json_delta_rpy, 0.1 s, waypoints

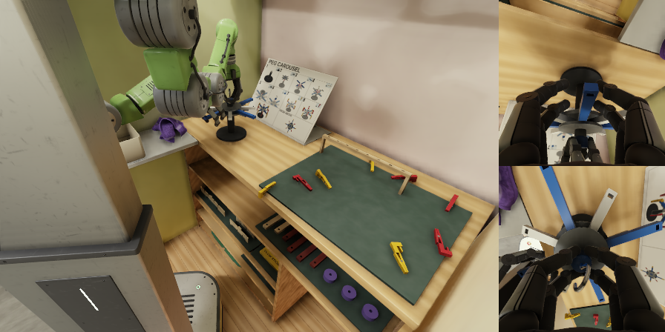R 559 -317 168, 0 0 -100, 40 -92 0, 4, tips 19 -8 146, 18 11 145, -18 7 144, -18 -6 144. L 486 -247 118, 32 -30 -90, 68 73 0, 38, tips 18 27 147, 18 -27 147, -18 -27 147, -18 27 147. Base. Camera -444 -316 558, 80 -7 -60, -8 -100 0

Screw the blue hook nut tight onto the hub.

{"right": {"position": {"x": -0.6, "y": 0.4, "z": -1.4}, "rotation": {"roll": 0.0, "pitch": 0.1, "yaw": 0.3}, "grip": 0.00, "thumb": {"thumb_x": -0.5, "thumb_y": -0.6, "thumb_z": 0.1}, "index": {"index_x": 0.0, "index_y": 0.1, "index_z": 0.0}, "ring": {"ring_x": 0.0, "ring_y": -0.2, "ring_z": 0.0}}, "left": {"position": {"x": -0.4, "y": -0.5, "z": 0.0}, "rotation": {"roll": 0.2, "pitch": 0.3, "yaw": 0.0}, "thumb": {"thumb_x": 0.0, "thumb_y": 0.2, "thumb_z": 0.0}, "index": {"index_x": 0.0, "index_y": 0.1, "index_z": 0.2}, "middle": {"middle_x": 0.0, "middle_y": 0.0, "middle_z": 0.2}, "ring": {"ring_x": 0.0, "ring_y": -0.1, "ring_z": 0.2}}, "base": {"forward": -0.2, "left": 0.5, "turn_left": 0.0}}
